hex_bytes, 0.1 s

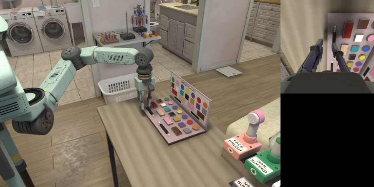R 7 579 854, 0 100 0, 92 0 39, 27. Base. Camera 1492, -2 52 85, 100 3 0

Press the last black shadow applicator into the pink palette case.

8047557667F87FD802707800800800
